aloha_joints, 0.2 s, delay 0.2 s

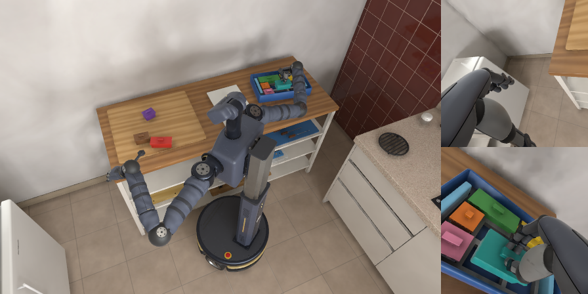R joints 114 130 -90 75 78 -68 -13, 124 -819 134, 0 0 -100, 71 -70 0, 10, tips 15 36 123, 24 61 125, 7 61 124, -10 42 56, -22 42 51. L joints 93 97 -72 127 -102 78 -140, 418 414 243, 0 0 -100, -99 -15 0, 96, tips 15 12 123, 21 -106 124, 4 -106 125, -13 -107 122, -28 -104 102. Torso joints 701. Base. Camera -410 842 1572, 32 -52 -79, -84 -54 1
[1.616, 1.685, -1.262, 2.221, -1.775, 1.355, -2.440, 1.00, 0.015, 0.012, 0.123, 0.021, -0.106, 0.124, 0.004, -0.106, 0.125, -0.013, -0.107, 0.122, -0.028, -0.104, 0.102, 1.996, 2.267, -1.566, 1.314, 1.354, -1.186, -0.227, 0.11, 0.015, 0.036, 0.123, 0.024, 0.061, 0.125, 0.007, 0.061, 0.124, -0.010, 0.042, 0.056, -0.022, 0.042, 0.051, 0.701, 0.000, 0.000, 0.000]

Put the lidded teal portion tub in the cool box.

[1.615, 1.683, -1.263, 2.219, -1.776, 1.354, -2.440, 1.00, 0.015, 0.012, 0.123, 0.021, -0.106, 0.124, 0.004, -0.106, 0.125, -0.013, -0.107, 0.122, -0.028, -0.104, 0.102, 2.057, 2.334, -1.668, 1.357, 1.330, -1.066, -0.244, 0.00, 0.018, 0.058, 0.114, 0.022, 0.048, 0.120, 0.006, 0.049, 0.118, -0.011, 0.042, 0.057, -0.021, 0.042, 0.051, 0.701, 0.000, 0.000, 0.000]
